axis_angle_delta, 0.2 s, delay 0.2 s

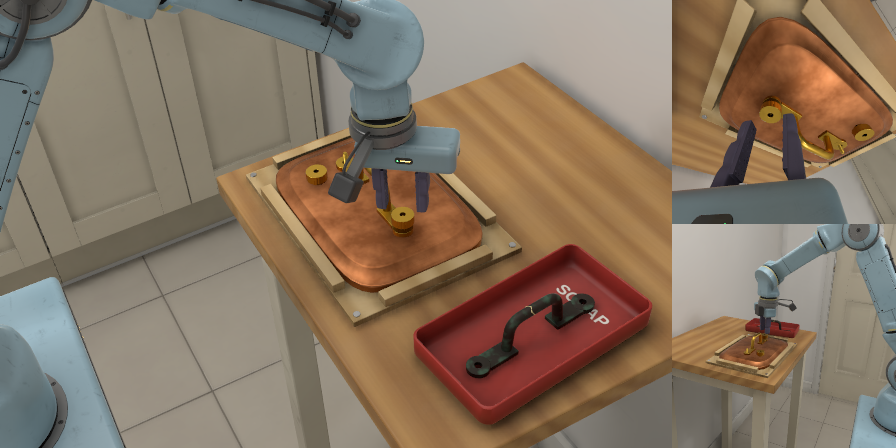R 541 -81 73, 1 0 -100, -76 65 -1, 33. Camera 198 -744 709, 29 69 -67, 89 -45 -8

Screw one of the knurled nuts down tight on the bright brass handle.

position: -0.4 -1.3 0.0; rotation: 0.00 0.01 1.00 48.3
